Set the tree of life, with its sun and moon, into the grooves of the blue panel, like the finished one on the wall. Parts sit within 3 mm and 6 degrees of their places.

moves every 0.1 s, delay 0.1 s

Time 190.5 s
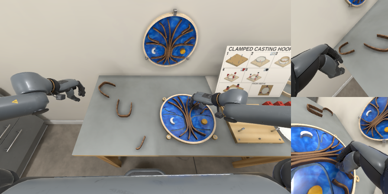C553 R572642343492600504433491573000t516538623i524554625m506554624r486542557e628539266 L421618344500600499475500403015t517469624i525438625m506438624r487459567e378528250

R500500500501500502500
hold
R500501499500499501500
R499502499500499501500
R500503500
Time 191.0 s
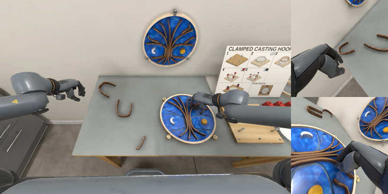C553 R572642343489599505432489573000t516538623i524554625m506555624r486542557e628538266 L421618344500600499475500403015t517469624i525438625m506438624r487459567e378528250

hold
R501502500500501500500
R500500500500500500500
hold
hold
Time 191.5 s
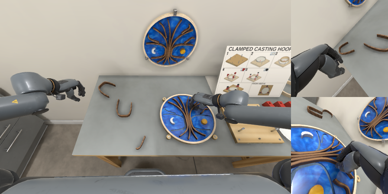C553 R572643343489599505432489573000t516538623i524554625m506555624r486542557e628539266 L421618345500600500475500403015t517469624i525438625m506438624r487459567e378528250

hold
hold
hold
Rt503515495i499490496m500494497
Rt500499500i500499500m500499500
Ri500501500m500501500
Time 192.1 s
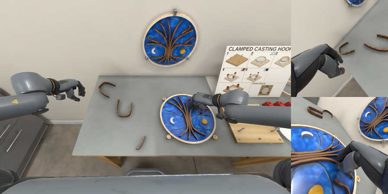C553 R572643343489599505432489573000t516538623i524554625m506555624r486542557e628539266 L421618344500600499475500403015t517469624i525438625m506438624r487459567e378528250

Rt500499500i500502500m500502500
Rt500499500i500502500m500502500
Rt500498500i500503500m500503500
Rt500494500i501508500m500506500r500499504
Rt501493500i501506499r500499505
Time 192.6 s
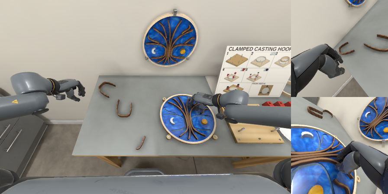C553 R572643343489599505432489573007t516535623i524558626m506558625r487542557e628539266 L421618344500600499475500403015t517469624i525438625m506438624r487459567e378528250

Rt501493500r500499505
Rt501494500r500499505
Rr500499505
hold
Rt500498501i500499500
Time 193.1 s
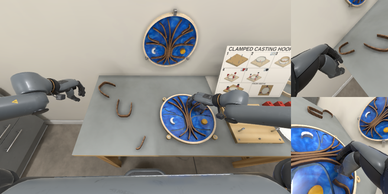C553 R572643343489599505432489573019t517528623i525563625m506563625r487540566e628539266 L421618344500600499475500403015t517469624i525438625m506438624r487459567e378528250

R501500499t500499501
R501500498
R501500498t500499501
R501498499t500499501
R500495499t499500501
R500491500t500501500
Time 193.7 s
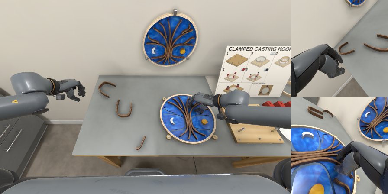C553 R572642342489599505432489573019t517527624i525562625m506563625r487540566e628537265 L421618344500600499475500403015t517469624i525438625m506438624r487459567e378528250

R500489500t500503499
R499488501t500503499
R499490500
R500493500
hold
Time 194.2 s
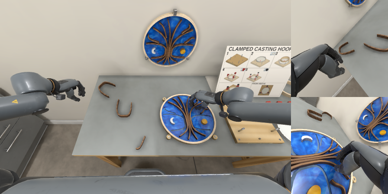C553 R572637342489599505432489573016t517530623i525562625m506563625r487540566e627531265 L421618344500600499475500403015t517469624i525438625m506438624r487459567e378528250

hold
hold
R494497498500498500500
R486494496500496500500
R473495493500493499500
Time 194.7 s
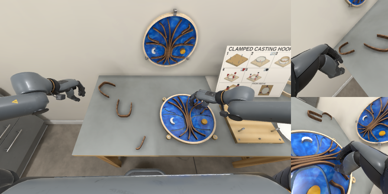C553 R571636342489599505431489572015t517531623i525562625m506563625r487540567e627531266 L421618344500600499475500403015t517469624i525438625m506438624r487459567e378528250

R461497489500490499500
R453499486500488499500
R448499485500486499500
R446500485500486499500
R445500487501485499500
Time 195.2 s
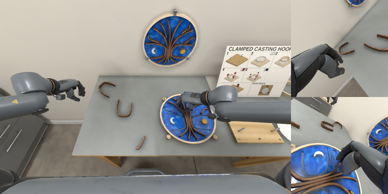C553 R547634335490599503417490554015t517531623i525562625m506563625r487540567e625537275 L421618344500600499475500403015t517469624i525438625m506438624r487459567e378528250

R444500491501485500500
R444499495500485500500
R444499498500485499500e469503546
R444500501500485499500e462499547
R444500504500486500500e453495546
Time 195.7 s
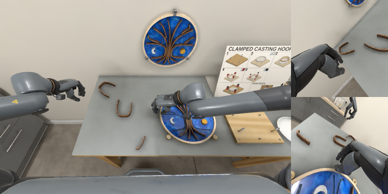C553 R519634331491600501405491531015t517531623i525562625m506563625r487540567e615541293 L421618344500600500475500403015t517469624i525438625m506438624r487459567e378528250

R444499505501486500500
R445499506501485500500
R445500506500485500500
R446499509500486500500e394449520
R449498511501487499500e400465504
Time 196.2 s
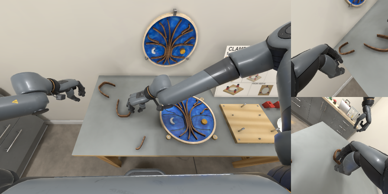C553 R488635334492600498400492503015t517531623i525562625m506563625r487540567e579529316 L421618344500600499475499403015t517469624i525438625m506438624r487459567e378528249

R453499509500487499500e419486495
R458499508500489500500e437500492
R469499506500492501500e460507494
R479500504500494501500e481510498
R489500502e495508501
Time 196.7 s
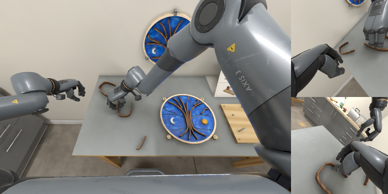C553 R465634340494600497402493482015t517531623i525562625m506563625r487540567e538520315 L421618344500600499475500403015t517469624i525438625m506438624r487459567e378528250

hold
hold
hold
R501504500501499500500
R501509501e505510504
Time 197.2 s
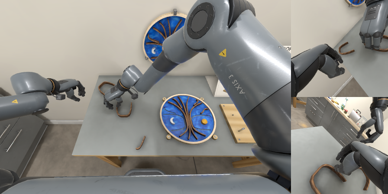C553 R462634340493600497402493479015t517531623i525562625m506563625r487540567e537523315 L421618344500600499475500403015t517469624i525438625m506438624r487459567e378528250

R502515501e508517507
R503518501e510519507
R502517500e508519506
R501513499e504515504
R500509500e503510502
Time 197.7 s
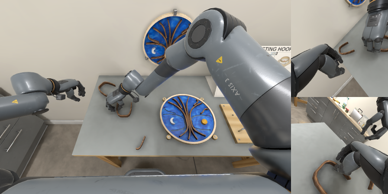C553 R463642340493600498403493478015t517531623i525562625m506563625r487540567e540531318 L421618344500600499475500403015t517469624i525438625m506438624r487459567e378528249

R500506500e503508502
Re502504501
hold
hold
hold
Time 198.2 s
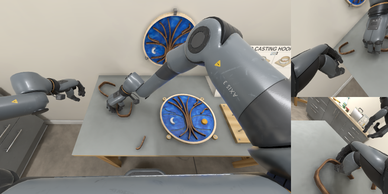C553 R463644340493600498403493478015t517531623i525562625m506563625r487540567e541534318 L421617344501600499475500403015t517469624i525438625m506438624r487459567e378527249

Rt500502500i500497500m500497500
Rt500504500i500495500m500495500
R500501500t500504500m500495500e503503501
Rt500504500i500495500m500494500e503503501
Rt500504500i500495500m500494500
Rt500504500i499495500m500494500
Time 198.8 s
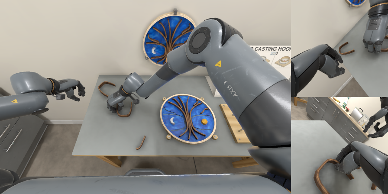C553 R463645340493600498403493478006t517535623i524557625m506557625r487540567e542535319 L421617344500600499475500403015t517469624i525438625m506438624r487459567e378527249

Rt501506498i500497499m500498498
R500500499t502517493i499493496m500494495r500500498
Rt503527488i499488494m500489493r500500497
Rt504528487i499486493m500487493
Ri499485494r500500497
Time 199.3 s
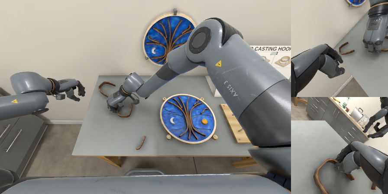C553 R463645340493600498403493478001t517538623i524555624m506554624r487540564e542535319 L421617344501600499475500403015t517469624i525438625m506438624r487459567e378527249

Rr500500497
Rr500500497
Rr500500497
hold
R500499500i499485493r500501497
